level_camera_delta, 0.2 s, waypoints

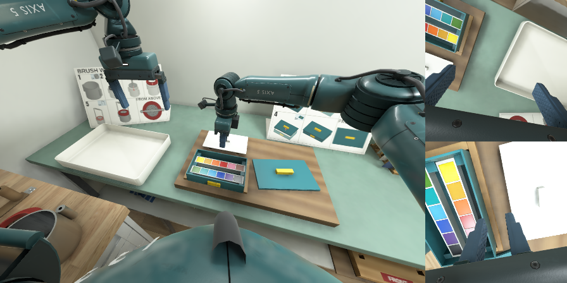R 41 365 391, 0 100 -1, 25 1 97, 27. L -186 193 358, 0 100 0, -100 0 8, 110. Base. Camera 480, 0 68 73, 100 0 0

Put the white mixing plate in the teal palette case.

R511500547501500499500 B500500500
